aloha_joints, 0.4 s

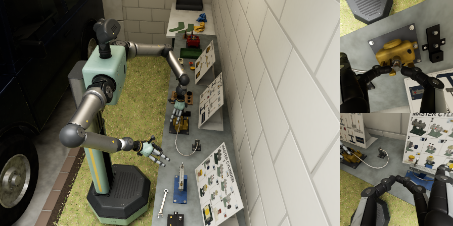R joints 19 102 -80 141 22 -15 151, 397 -299 243, 72 37 -58, 46 -89 0, 0, tips 0 -10 144, 23 93 137, 0 5 146, -23 91 138. L joints 78 35 -101 97 -72 -13 37, 494 172 112, 1 0 -100, 40 92 0, 17, tips 0 18 129, 23 -102 130, 0 -17 131, -23 -98 133. Torso joints 917. Base. Camera 491 -1292 1398, -4 76 -65, 100 7 3
[1.353, 0.614, -1.771, 1.694, -1.258, -0.223, 0.653, 0.14, 0.000, 0.018, 0.129, 0.023, -0.102, 0.130, 0.000, -0.017, 0.131, -0.023, -0.098, 0.133, 0.332, 1.784, -1.388, 2.456, 0.387, -0.259, 2.631, 0.00, 0.000, -0.010, 0.144, 0.023, 0.093, 0.137, 0.000, 0.005, 0.146, -0.023, 0.091, 0.138, 0.917, 0.000, 0.000, 0.000]

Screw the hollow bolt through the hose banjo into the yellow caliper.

[1.357, 0.609, -1.778, 1.690, -1.253, -0.219, 1.463, 0.14, 0.000, 0.019, 0.129, 0.023, -0.102, 0.130, 0.000, -0.017, 0.131, -0.023, -0.102, 0.129, 0.332, 1.783, -1.388, 2.455, 0.388, -0.259, 2.631, 0.00, 0.000, -0.009, 0.144, 0.023, 0.096, 0.134, 0.000, 0.001, 0.144, -0.023, 0.091, 0.139, 0.917, 0.000, 0.000, 0.000]
